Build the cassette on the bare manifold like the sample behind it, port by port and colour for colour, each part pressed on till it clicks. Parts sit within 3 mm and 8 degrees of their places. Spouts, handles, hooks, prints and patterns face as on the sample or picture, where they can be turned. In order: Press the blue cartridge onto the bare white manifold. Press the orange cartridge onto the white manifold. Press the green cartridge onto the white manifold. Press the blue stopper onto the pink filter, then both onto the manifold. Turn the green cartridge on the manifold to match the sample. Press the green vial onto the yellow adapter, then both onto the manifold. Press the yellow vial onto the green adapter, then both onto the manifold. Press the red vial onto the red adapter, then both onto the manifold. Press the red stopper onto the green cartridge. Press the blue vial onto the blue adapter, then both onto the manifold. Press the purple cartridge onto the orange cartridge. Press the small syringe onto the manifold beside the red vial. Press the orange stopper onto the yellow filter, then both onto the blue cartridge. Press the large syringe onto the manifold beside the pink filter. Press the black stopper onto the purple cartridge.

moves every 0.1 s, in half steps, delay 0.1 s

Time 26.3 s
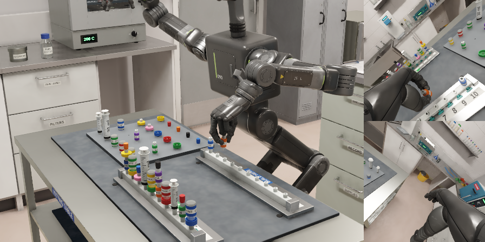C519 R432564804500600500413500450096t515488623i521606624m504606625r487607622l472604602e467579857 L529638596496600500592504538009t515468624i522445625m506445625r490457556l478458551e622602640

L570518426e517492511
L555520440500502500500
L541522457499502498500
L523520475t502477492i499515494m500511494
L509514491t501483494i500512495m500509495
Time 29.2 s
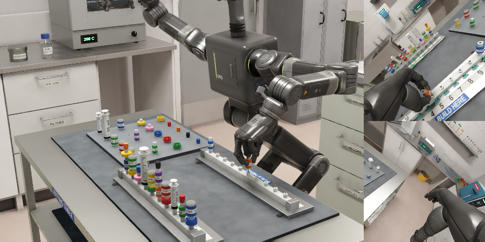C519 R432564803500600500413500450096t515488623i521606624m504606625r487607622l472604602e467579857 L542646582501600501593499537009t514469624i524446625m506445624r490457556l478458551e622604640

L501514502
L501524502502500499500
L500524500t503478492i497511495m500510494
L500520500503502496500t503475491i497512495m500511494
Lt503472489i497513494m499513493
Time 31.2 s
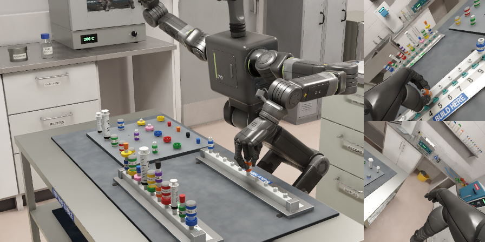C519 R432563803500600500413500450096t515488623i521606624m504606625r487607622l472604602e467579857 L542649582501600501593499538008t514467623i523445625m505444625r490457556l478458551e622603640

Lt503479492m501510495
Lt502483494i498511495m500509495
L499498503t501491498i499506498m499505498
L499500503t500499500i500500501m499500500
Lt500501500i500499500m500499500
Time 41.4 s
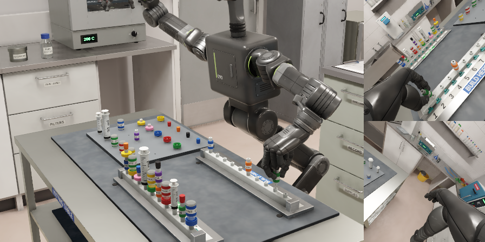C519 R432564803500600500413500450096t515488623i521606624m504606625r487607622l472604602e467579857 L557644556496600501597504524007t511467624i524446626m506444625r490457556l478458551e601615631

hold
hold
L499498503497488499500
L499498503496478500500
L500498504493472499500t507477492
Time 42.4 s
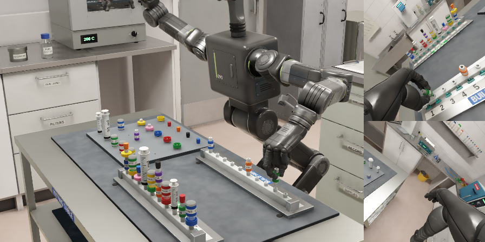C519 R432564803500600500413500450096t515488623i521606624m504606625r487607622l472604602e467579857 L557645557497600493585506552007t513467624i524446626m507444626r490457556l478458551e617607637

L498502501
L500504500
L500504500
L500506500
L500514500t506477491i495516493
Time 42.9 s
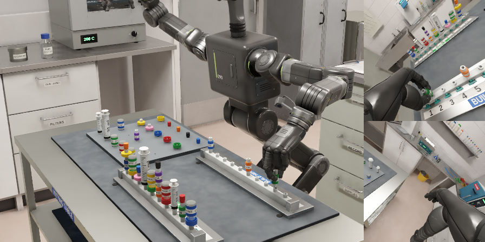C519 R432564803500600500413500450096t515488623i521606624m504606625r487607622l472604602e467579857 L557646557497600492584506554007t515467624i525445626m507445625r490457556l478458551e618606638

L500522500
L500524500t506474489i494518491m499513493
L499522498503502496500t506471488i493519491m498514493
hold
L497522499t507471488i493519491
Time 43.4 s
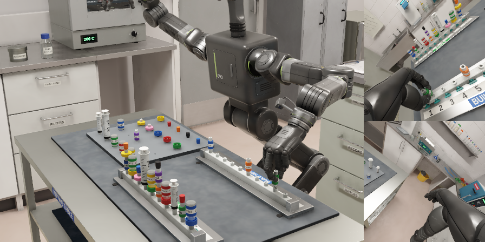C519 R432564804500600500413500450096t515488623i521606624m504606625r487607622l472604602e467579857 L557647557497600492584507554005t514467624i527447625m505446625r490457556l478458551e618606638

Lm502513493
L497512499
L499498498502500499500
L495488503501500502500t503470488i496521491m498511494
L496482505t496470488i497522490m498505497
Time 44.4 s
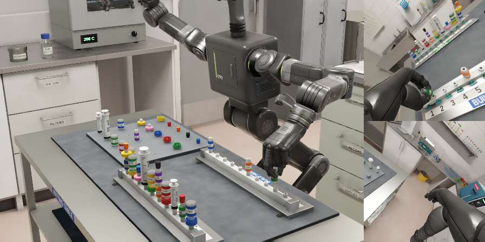C519 R432563803500600500413500450096t515488623i521606624m504606625r487607622l472604602e467579857 L557644557497600492584507554006t514467624i527446625m506445625r490457556l478458551e618606638

Lt504479493m500510495
Lt505478492
Li492517492
Lt505476491
Lt506476491i491518492
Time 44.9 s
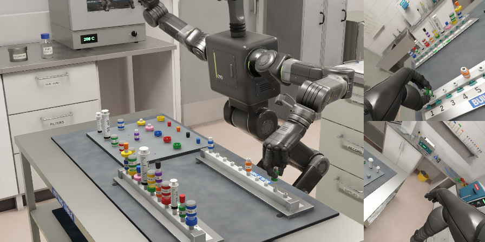C519 R432564803500600500413500450096t515488623i521606624m504606625r487607622l472604602e467579857 L557644557497600492584507554005t514467624i528448625m507445625r490457556l478458551e618606638

Lt506475490i491517491m499511494
Lt506474490i491518490
Lt507474489i492519490
L498498501496502497500t506473489i495520490
L500500500492504493500
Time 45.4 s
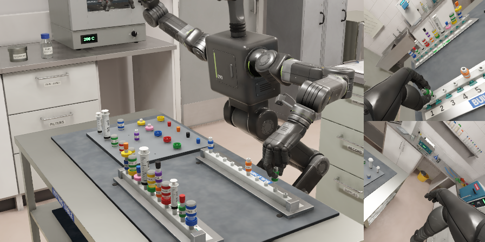C519 R432564803500600500413500450096t515488623i521606624m504606625r487607622l472604602e467579857 L557644557497600491584507553007t515467624i526445626m507445625r490457556l478458551e618606638

L500502500489504492500
L501502502492502493500
L501504502493502495500t504477491i494520491m499509495
L500504500t504479493i495518492m499508496
L498504501
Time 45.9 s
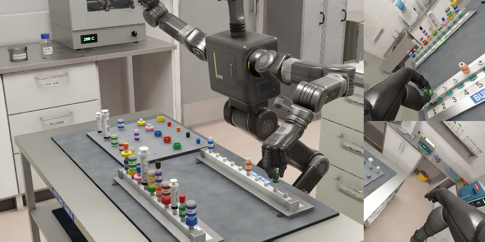C519 R432564803500600500413500450096t515488623i521606624m504606625r487607622l472604602e467579857 L557645556502599485586506551006t516467624i528446626m507446625r490457556l478458551e619604639

L498504501i492517492
L498510501502500499500t505478492i492518492
L498522501
L498526501504500498500t504475490i497519492m500508496
Lt496472489m500502499
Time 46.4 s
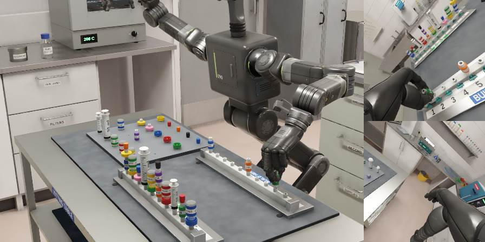C519 R432564804500600500413500450096t515488623i521606624m504606625r487607622l472604602e467579857 L557647557502599485586506551004t525467624i520442627m506453622r490457556l478458551e619605638

Lt492471487i499524489
Li490525487
Lt500472488m500507496
L497520499t501474489i494524489m500508496
L499524498
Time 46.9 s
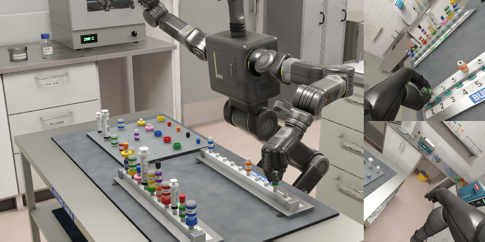C519 R432564804500600500413500450096t515488623i521606624m504606625r487607622l472604602e467579857 L557648556502599486586505551005t517466624i525443627m506448624r490457556l478458551e619605638

L499530498
L499534498503502496500
L498538496t500472488i497520491m500509494
hold
L498536496
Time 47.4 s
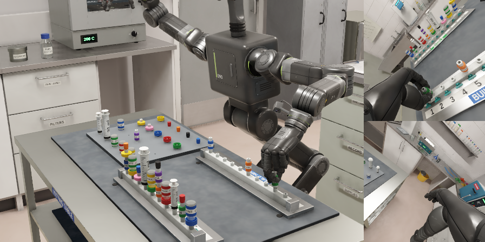C519 R432564805500600500413500450096t515488623i521606624m504606625r487607622l472604602e467579857 L557648557502599485586506551005t522466623i525441627m506450622r490457556l478458551e618606638

hold
hold
hold
L498540496
L498540496
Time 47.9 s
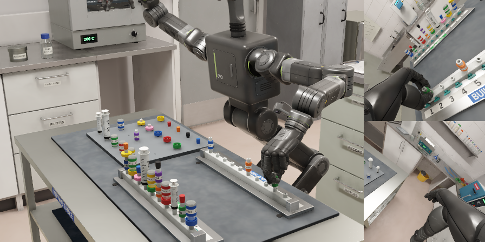C519 R432564804500600500413500450096t515488623i521606624m504606625r487607622l472604602e467579857 L557649556502599485586505551004t523465623i526442626m507451621r490457556l478458551e618606638

L499540498504502495500
hold
L496540497
hold
hold
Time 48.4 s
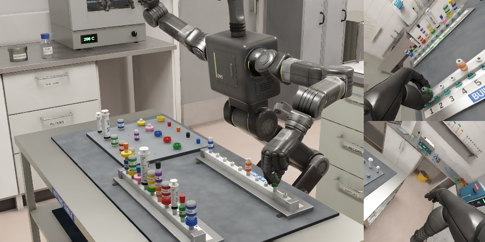C519 R432564805500600500413500450096t515488623i521606624m504606625r487607622l472604602e467579857 L557649556502599486586505551004t523465623i526442626m507451621r490457556l478458551e618606638

L497528499502500499500
L498516501498500501500
L500504500
L500494500
L498492501
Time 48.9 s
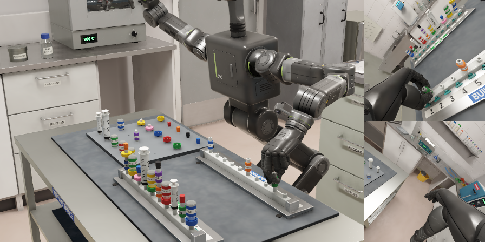C519 R432564804500600500413500450096t515488623i521606624m504606625r487607622l472604602e467579857 L557649556502599485586506551004t523465623i526441627m507451622r490457556l478458551e619604639

L498494501
hold
hold
L498498501t498486495i497511497m499504498
L498500501t500501500i500501500m500501500
Li500499500m500499500
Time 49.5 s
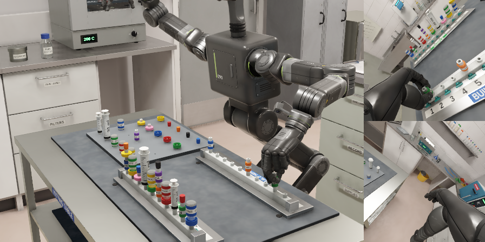C519 R432563803500600500413500450096t515488623i521606624m504606625r487607622l472604602e467579857 L557648556502599485586506551005t523466623i526441627m507451623r490457556l478458551e619604639

Lt500501500i500499499m500498499
Lt499501499i499498499m500497499
L498498501t499502500i499498500m501497500
L498484501t496509500i499491499m501485502r500502504l500501503
L499468503t494514501i498486498m501481502r500501503
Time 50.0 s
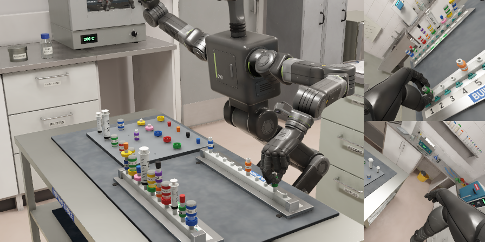C519 R432563803500600500413500450096t515488623i521606624m504606625r487607622l472604602e467579857 L557649556502599485586506551012t523469623i526437627m507448622r490457556l478458551e619604639

L498450505500504500500t494510501i498491499m499478502r500502507l501502506
L495444512502508499500t496503501i499497500m499490502r500501505l500501503
L484444535502514499500t497499500m499498501r500500504l500500503
L473454561504518498500i500501500r500500502l500500502e516490510
L464466584504522498500r500500502
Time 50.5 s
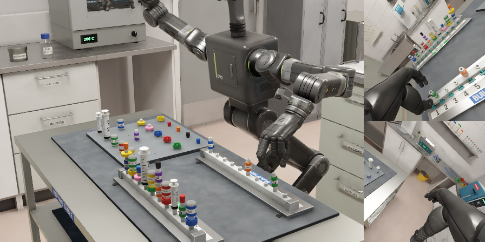C519 R432563803500600500413500450096t515488623i521606624m504606625r487607622l472604602e467579857 L555637561501599486589505545037t516479624i524427625m507427625r490459564l478460557e620604639

L456476594504524498500
L455490601504526498500r500501501l501500501
L454494602506526499500
L454498602506526499500r500500501
L453502601506526499500l500501501
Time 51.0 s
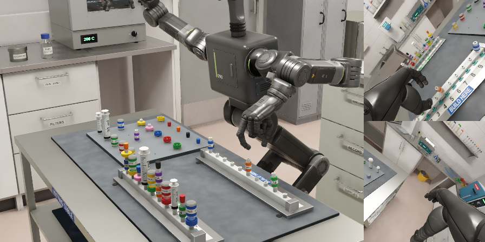C519 R432564804500600500413500450096t515488623i521606624m504606625r487607622l472604602e467579858 L544632585500599489597503525036t515479624i524427625m507428625r490460566l479460559e626598643

L453506601504526500500
L454506600504524498500
L455508601504524498500
L454512602506526499500
L454514600506526499500
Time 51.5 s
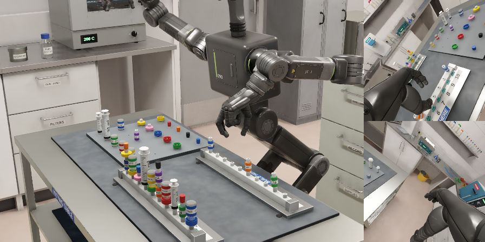C519 R432564804500600500413500450096t515488623i521606624m504606625r487607622l472604602e467579858 L532634611499600492600501503036t515479624i524427625m507428625r490460566l478461560e626598644

L454516600506526499500
L455518597504524498500
L453522598504526498500
L455526597504526500500
L455530597506526499500
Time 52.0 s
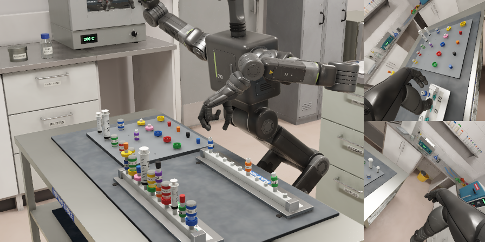C519 R432564804500600500413500450096t515488623i521606624m504606625r487607622l472604602e467579858 L520639636499600495598500480036t515479624i524427625m507428625r490460566l478461560e618606638

L458534593506524499500
L459538586504524498500
L468542570504520498500
L477540552503516501500
L488534529503510501500
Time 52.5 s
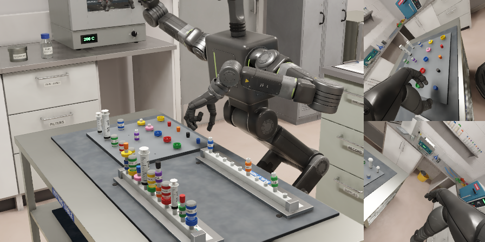C519 R432564804500600500413500450096t515488623i521606624m504606625r487607622l472604602e467579858 L511649658500600499592499461036t515479624i524427625m507428625r490460566l478461560e606618633

L494524514
L500512504500502500500
hold
hold
hold
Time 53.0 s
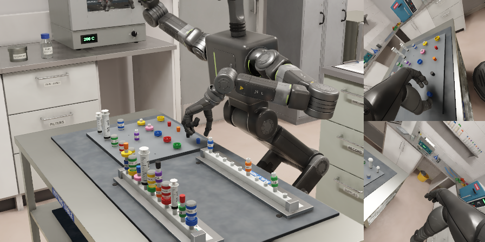C519 R432564804500600500413500450096t515488623i521606624m504606625r487607622l472604602e467579858 L510654661500600500590500457036t515479624i524427625m507428625r490460566l478461560e605620633

hold
L499500498
L501500497
L501500497
hold
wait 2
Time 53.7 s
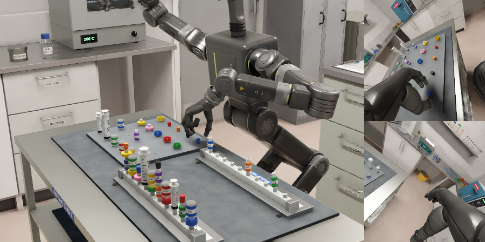C519 R432564804500600500413500450096t515488623i521606624m504606625r487607622l472604602e467579858 L510654660500600500590500457036t515479624i524427625m507428625r490460566l478461560e605619633

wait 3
L497506499t500496500i500505500m500504500
L497514499
L497522499t500496500i500505500m500504500
L499522498t500497500i500505500m500504500
L500516500t500497500i500505500m500504500
L500510500t499497500i500505500m500504500
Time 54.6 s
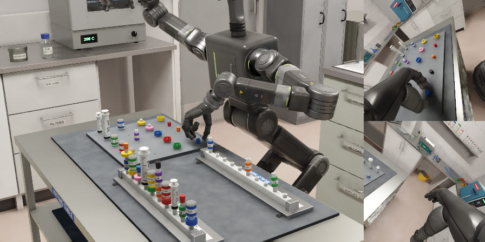C519 R432564804500600500413500450096t515488623i521606624m504606625r487607622l472604602e467579858 L509658660500600500590500457026t516474624i524434625m506433625r490460566l478461560e605620633

Lt499497500i500505500m500505500
Lt500496500i500505500m500505500
Lt500496500i500505500m500505500
Lt500496500i500505500m500505500
Lt500496500i500505500m500505500
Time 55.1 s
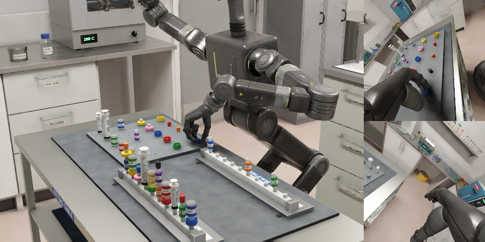C519 R432564804500600500413500450096t515488623i521606624m504606625r487607622l472604602e467579858 L509659660500600500590500457012t515468624i524443626m506441625r490460566l478461560e605621633

Lt500496500i500506500m500505500
Lt500499500i499504500m500501500
Lt501493498i498503498m499503498r500500499l500500499
L502494499t501486495i498506497m499506497r500500497l501500497
L502484499500498500500
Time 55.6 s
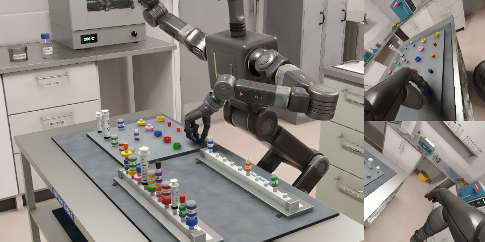C519 R432564804500600500413500450096t515488623i521606624m504606625r487607622l472604602e467579858 L509659660500600500590500457006t515466624i524446626m506444625r490460566l478461559e605621633

L496472505500494500500i499507497r500500497l501499497
L482466514501484502500m500507497r500500497l501499497
L464464527501476502500r500500497
L449466542500468500500i498506498r500500497l500500498
L437470552500464500500
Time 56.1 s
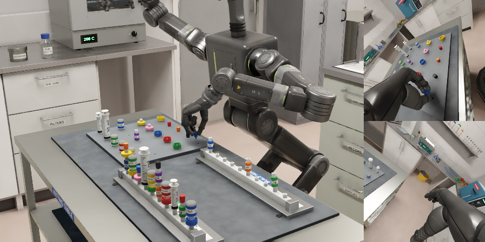C519 R432564804500600500413500450096t515488623i521606624m504606625r487607622l472604602e467579858 L504652664499600500595501469005t514465624i524447625m506444625r490460561l479460555e595625631

L433476554499462503500t502487496r500499497l500500498
L432480555499462503500t502486496i498507497m499508496l500499498
L433482557501462502500
L431486558502460504500r499499498l500499499
L433490557500460504500t502488496i498506498m500507497l500499499e373504529
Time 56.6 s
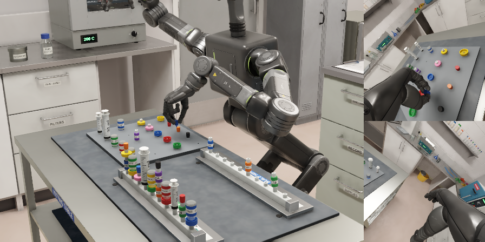C519 R432564804500600500413500450096t515488623i521606624m504606625r487607622l472604602e467579858 L487646678498600500600502502004t514465624i524447625m506444625r490459557l479459552e563633633

L433492557499462503500r500499499
L434494556499462503500r500498499
L439500552499466503500e399494549
L450508543501470502500i499507497e425484538
L465512529501478502500e453482526
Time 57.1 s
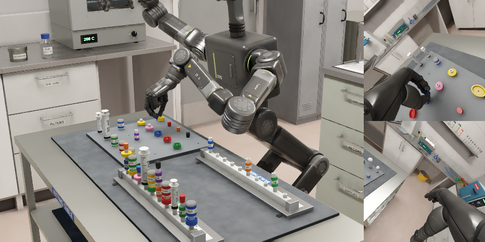C519 R431564804500600500413500450096t515488623i521606624m504606625r487607622l472604602e467579857 L469646692496600499594504534005t515465624i523446626m506444625r490457556l478458551e536631643

L483516515501488502500e478492514
L494514505
L501508502500500500500
hold
hold
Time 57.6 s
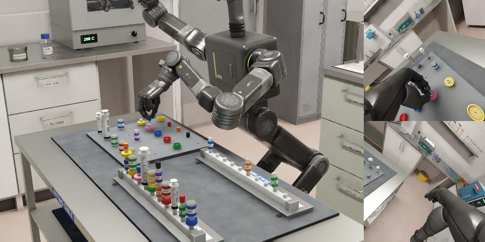C519 R432564804500600500413500450096t515488623i521606624m504606625r487607622l472604602e467579857 L465649695496600499591504542005t515465624i524447625m506444625r490457556l478458551e533630645

hold
hold
L504498498
L505498497
hold
